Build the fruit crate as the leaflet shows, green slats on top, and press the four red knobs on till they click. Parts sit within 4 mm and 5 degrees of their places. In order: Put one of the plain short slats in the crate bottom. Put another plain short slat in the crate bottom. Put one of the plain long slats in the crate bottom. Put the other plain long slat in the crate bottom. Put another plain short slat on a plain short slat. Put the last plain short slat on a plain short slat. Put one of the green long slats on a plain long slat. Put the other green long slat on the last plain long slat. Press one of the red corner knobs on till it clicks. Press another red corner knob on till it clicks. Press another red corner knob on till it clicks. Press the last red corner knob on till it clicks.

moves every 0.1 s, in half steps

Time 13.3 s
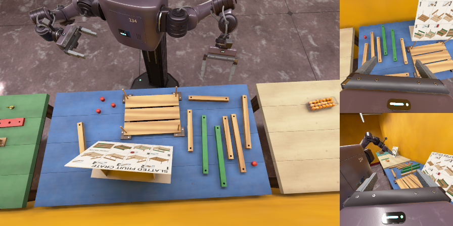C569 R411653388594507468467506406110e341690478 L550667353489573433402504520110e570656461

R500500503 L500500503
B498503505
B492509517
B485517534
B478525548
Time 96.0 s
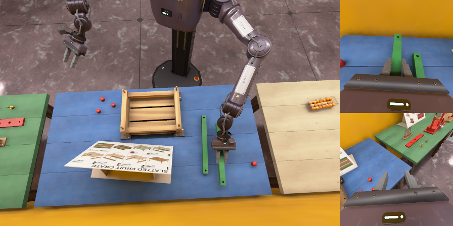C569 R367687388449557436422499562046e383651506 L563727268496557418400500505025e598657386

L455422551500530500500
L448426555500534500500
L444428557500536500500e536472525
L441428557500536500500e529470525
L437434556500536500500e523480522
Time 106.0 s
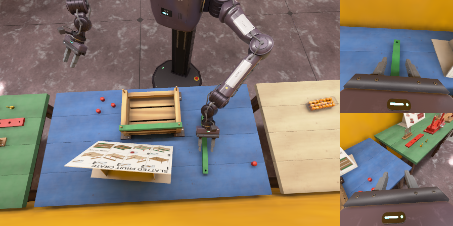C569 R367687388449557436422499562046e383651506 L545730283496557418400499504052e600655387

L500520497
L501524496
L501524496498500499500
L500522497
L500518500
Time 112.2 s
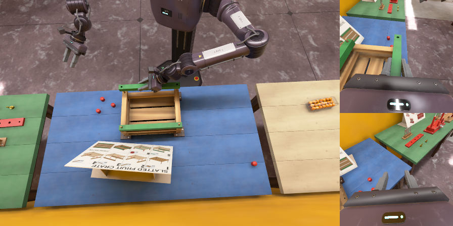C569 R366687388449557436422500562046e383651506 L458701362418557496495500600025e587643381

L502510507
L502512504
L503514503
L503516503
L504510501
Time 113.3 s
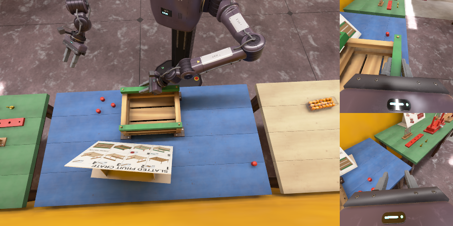C569 R366687388449557436422500562046e383651506 L458710363418557496495500600025e586648380

hold
L504502501
hold
hold
hold
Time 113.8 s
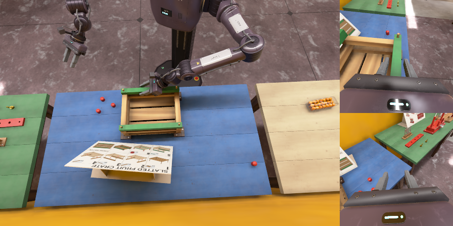C569 R367687388449557436422500562046e383651506 L458712363418557496495500600046e586649380

hold
hold
hold
L504476501500498500506
L512456495500496500500
L541456477500486500500e537478515
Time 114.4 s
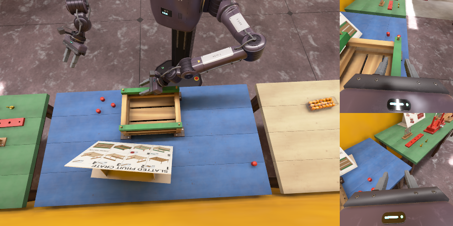C569 R366687388449557436422500562046e383651506 L458709363418557495494500600046e588647381

L569466459500474500500e555482525
L588476446499466502500e568496534
L594482441499464502500e567502538
L594486441500466500500e563502540
L594486441500466500500e553502540
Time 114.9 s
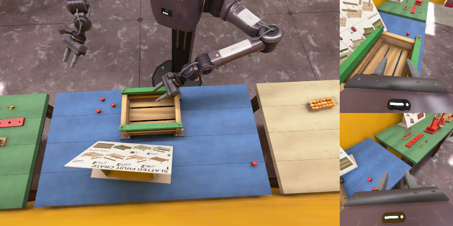C569 R367687388449557436422500562046e383651506 L482701348423557470464500593052e606645391

L595488444500466500500
L596490445500468500500
L596492442500472500500
L596494442500474500500
L596494445500474500500
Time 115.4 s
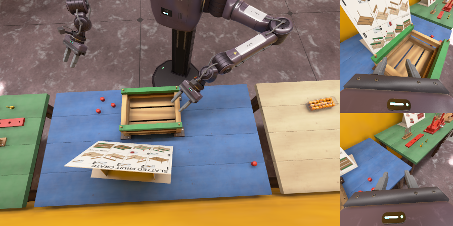C569 R367687388449557436422500562046e383651506 L506699333433557451441500581052e619648403

L595496447498476499500
L595498447498480499500
L596500445499482502500
L595500447499482502500
L595502447500480500500
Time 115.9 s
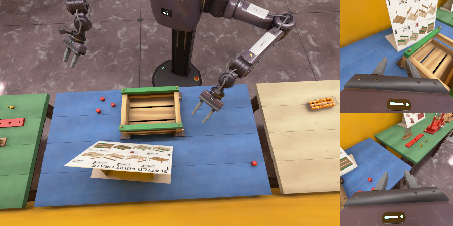C569 R367687388449557436422500562046e383651506 L535699316446556437425500566052e626650413

L595504447500480500500
L595508447500480500500
L595512447500478500500
L595516449498476499500
L595522449498474499500
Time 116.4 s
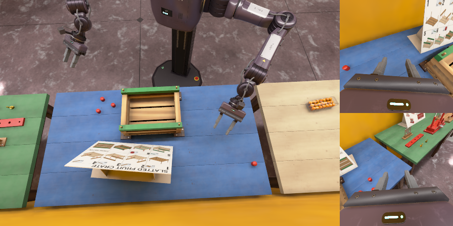C569 R367687388449557436422499562046e383651506 L561702301460556428413500549052e628651416

L595526449500472500500
L592530450500470500500
Re497500495 L591534451497470500500e487494476
L590540453497470500500
L590536453499468502500
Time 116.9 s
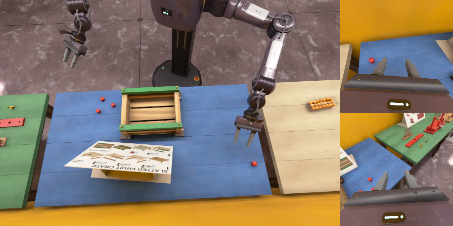C569 R367687388449557436422499562046e383651506 L587711286481555419403500523052e625651412

L590544456500468500500
L586544455498468499500
L572552456500474500500
L555556457500480500500
L530550468500488500500
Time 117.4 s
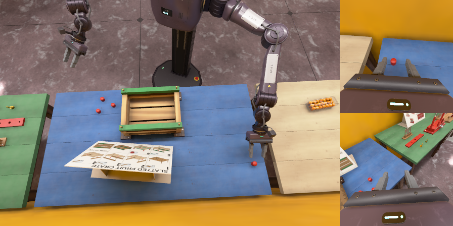C569 R367687388449557436422499562046e383651506 L609725273502555417400499497052e616655400

L510538479
L501520490e473508477
L498506499
hold
hold
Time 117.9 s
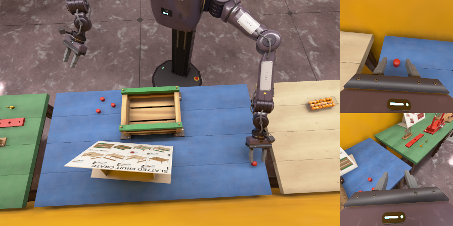C569 R367687388449557436422499562046e383651506 L610731270503556417400499496052e611657395

hold
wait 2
L497498503
L496496505
L496496505
hold
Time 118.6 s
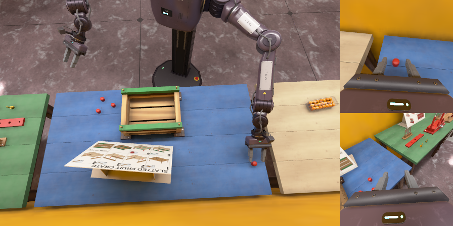C569 R367687388449557436422499562046e383651506 L610731270503556417400499496052e611657395

hold
L500508494498498499500
L499518486
L499522483
L500520487
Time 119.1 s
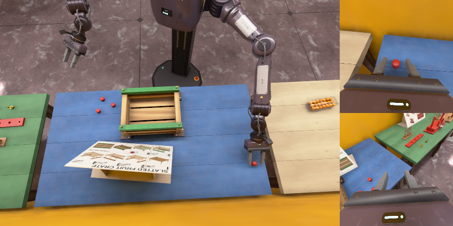C569 R367687388449557436422499562046e383651506 L610736266504555417400500495052e607660392

L501518490
L501516493
hold
L500500503
hold
L499498502498500499460
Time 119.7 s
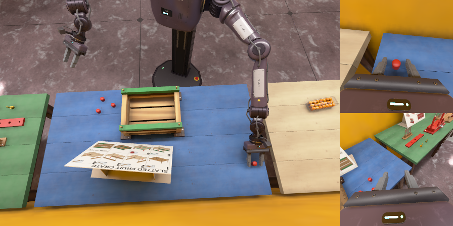C569 R367687388449557436422499562046e383651506 L610739265504555417400500495052e603664390

L499498502500500500460
L499498504500500500460
hold
L500496503500500500460
L499496502500500500466
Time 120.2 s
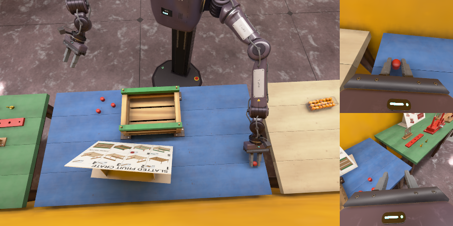C569 R367687388449557436422499562046e383651506 L610739265505555417400500495027e602664390

hold
hold
hold
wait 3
L496478505500502500500
L489458509
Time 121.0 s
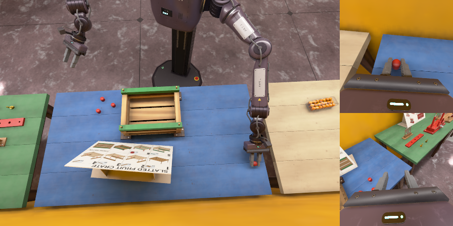C569 R367687388449557436422499562046e383651506 L609737265504555417400500495023e603663390

L466446518500506500500
L439446529500512500500
L421452538500516500500
L413458541500518500500
L408462540500520500500
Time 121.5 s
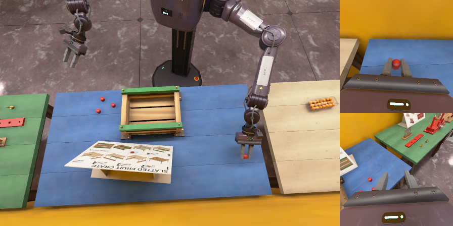C569 R367687388449557436422499562046e383651506 L593724272495555417400500506023e614654398

L408464540500520500500
L410464542500518500500
L411462543500518500500e508486506
L410462542502518501500e500484503
L410462542502518501500
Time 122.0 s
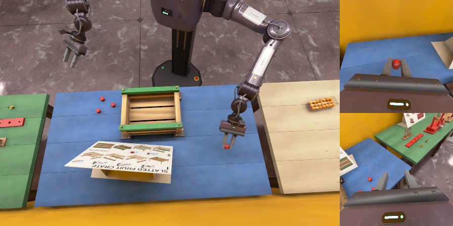C569 R367687388449557436422499562046e383651506 L565713285479555419403500525023e618650402

L409462543500518500500
L411462543500518500500
L411464543500518500500
L411464543500518500500
L411462543500518500500
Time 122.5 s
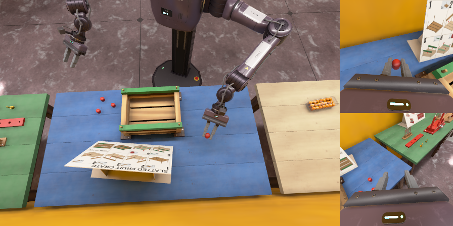C569 R367687388449557436422499562046e383651506 L542704295467555423408501540023e617648402

L411462543500518500500e481484482
L411464543502518501500e478482479
L411464543502518501500e474484475
L415466541500518500500e474480478
L422466539500516500500
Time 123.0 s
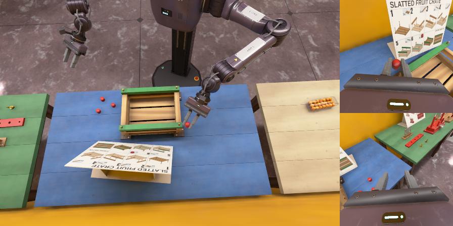C569 R367687388449557436422499562046e383651506 L518695306454555430416500555023e612644397

L444474529500512500500
L467484517499508502500
L484490510
L492494506500502500500
L496496505
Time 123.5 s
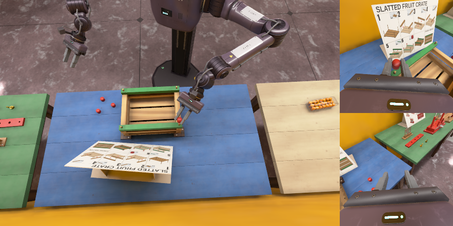C569 R367687388449557436422500562046e383651506 L508691311450555434421500561023e609642394

L499498504
hold
hold
L502498501
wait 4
L503498503
L504500501
hold
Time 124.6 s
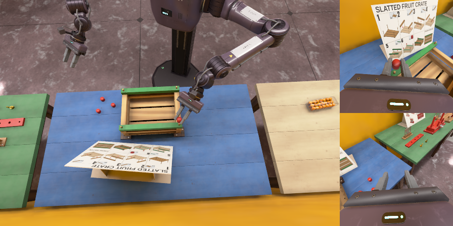C569 R367687388449557436422500562046e383651506 L508691311450555434420500561023e609642394

hold
hold
L503514503
L505532504
L505540504
L503536503
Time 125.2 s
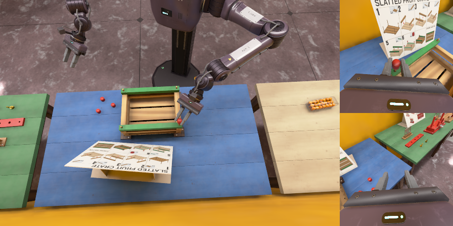C569 R367687388449557436422500562046e383651506 L508697311450555434420500561023e609644394

L503530503499500502500
L503524503
L503518503
L502512501
L500514503
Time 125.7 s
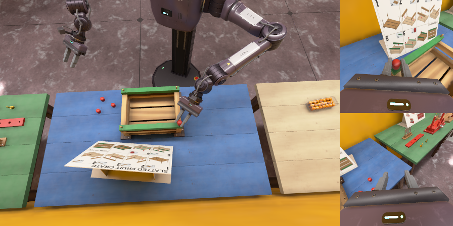C569 R367687388449557436422500562046e383651506 L509703311449555433420500561023e609646394

L500514503
L503512503
hold
hold
L503506503
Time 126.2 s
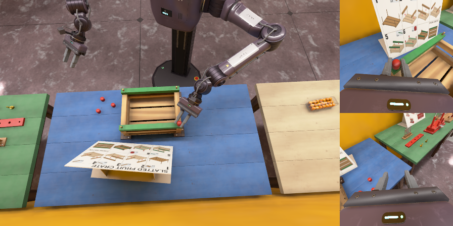C569 R367687388449557436422500562046e383651506 L509706311449555433421500561023e609647393

L503516503
L503522503
L503526503
L503520503
L503512503
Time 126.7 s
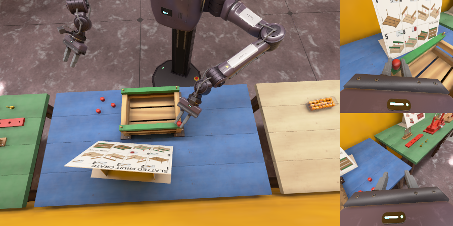C569 R367687389449557436422500562046e382651506 L508707311449553432420500560023e609648393

L503504503e494492495
L503498503504500498523e494492495
L503496503e494496495
Le495500496
L503496503
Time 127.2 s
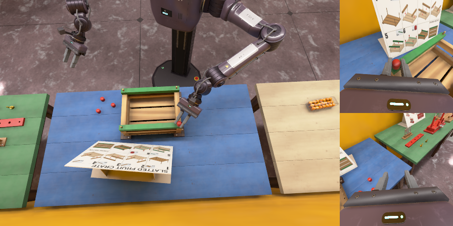C569 R366687388449557436422500562046e383651506 L508707311449555434420500561027e608647393

hold
hold
hold
hold
R510512488500492500506 L503478503
R522526471500484500500 L512458502500498500500
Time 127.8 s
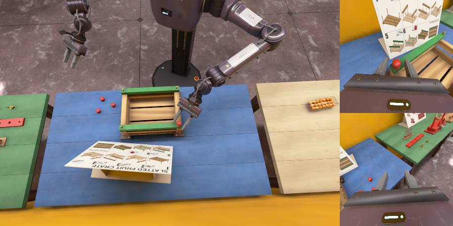C569 R367688387450557435420499560046e382651506 L509705311449555434420500561046e609646393

R532540453497476500500 L540452502500486500500
R539552441497468500500 L571456505501474498500
R544558435499464502500 L593464505501468498500
R547558432497462500500 L601470504501466498500
R547560432497462500500e496514452 L603474506501464498500
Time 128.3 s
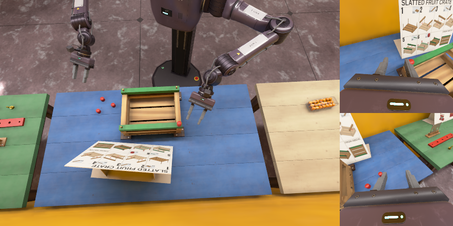C569 R378703371471557423406500535052e382655499 L528694312466556424409500541046e618646402

R546560434497462500500 L601474507501464498500
R546560434497462500500 L599476507501466498500
R544564435498462499500 L591476507501468498500
R537568437497468500500 L573482507503474500500
R529570444497478500500 L549486504501482498500
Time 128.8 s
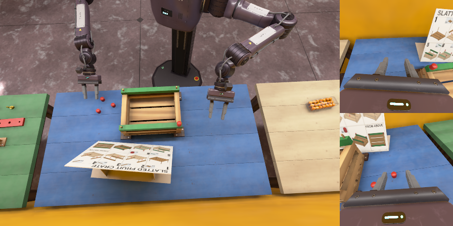C569 R389721352499555417400500501052e382661483 L553688314490557419401500512046e625647411

R518556460500488500500 L526494504500490500500
R507538477500494500500
R502520491
R501508498
R500500500
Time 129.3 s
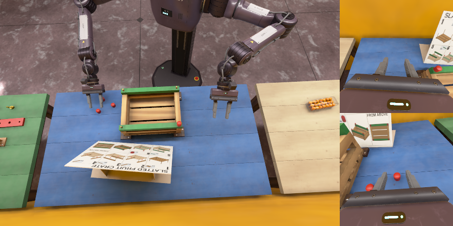C569 R392731345504555417400500495052e385666475 L556687314494557418400500508046e625648412

hold
hold
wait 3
L499496502
hold
L500498503
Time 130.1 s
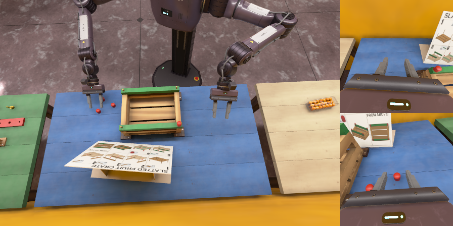C569 R392731345504555417400500495052e385666475 L556687314494557418400500508046e625648412

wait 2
R501510496
R501522490
R501526490
R501522490
R501520490
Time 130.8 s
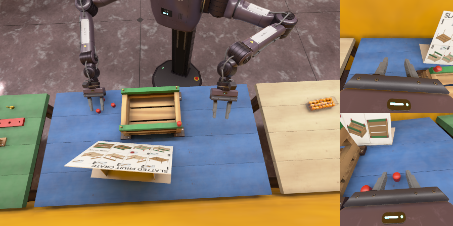C569 R392736342504555417400500495052e386669471 L556687314494557418400500508046e625648412

R502518491
R500510497
hold
hold
R502498501500500500460
R502498501500500500460
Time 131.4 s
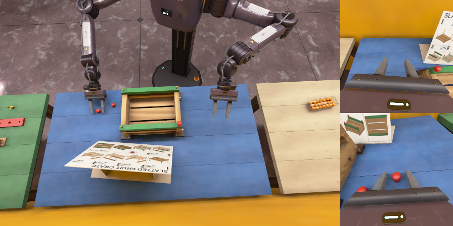C569 R392739341504555417400500495052e387670469 L556687314494557418400500508046e625648412

R500498503500500500460
R500498503
hold
R502498501498500499460
hold
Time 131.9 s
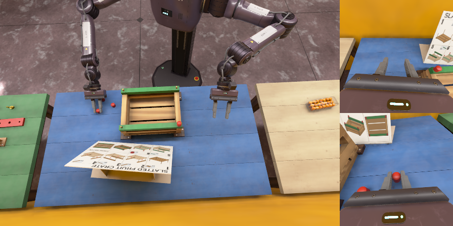C569 R392739341504555417400500495023e387670469 L556687314494557418400500508046e625648412

hold
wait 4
R502478501
R505456497
R521440484
R543434471 L500498503
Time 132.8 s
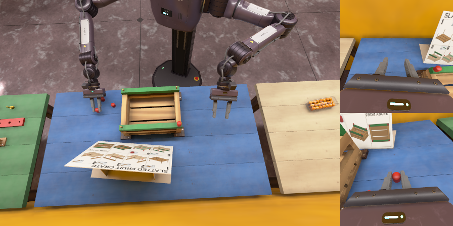C569 R394731339504555416400500495023e387667469 L556687314494557418400500508046e625648412

R559434458
R567438452e517482449
R565440451e521478444
R565440451
R567440452
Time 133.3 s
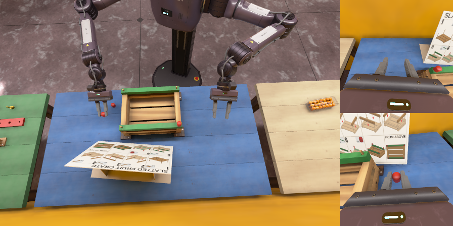C569 R412714326504555417400500495023e391662457 L556687314494557418400500508046e625647412

R566438453
R566438453
R566440453502502501500
R563440454
R558446460
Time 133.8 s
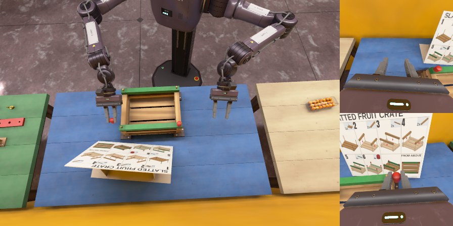C569 R430697312503556417400500496023e401656441 L556687314494557418400500508046e625648412

R542460472
R524474484
R511486493
R505490497
R504494501
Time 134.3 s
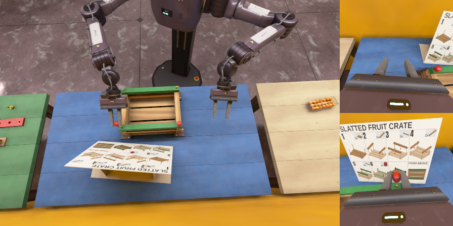C569 R437691306503556417400500496023e407653435 L556687314494557418400500508046e625647412

R503496503
hold
R500498503
hold
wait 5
R496498505
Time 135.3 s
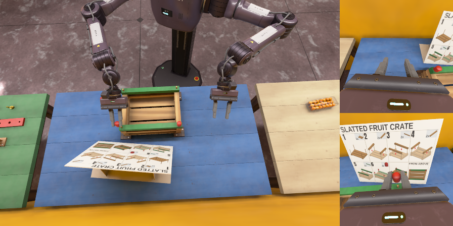C569 R438691306503556417400500496023e408653435 L556687314494557418400500508046e625648412

hold
R499498504
hold
R500500503
R500516506498498499500
R499532510
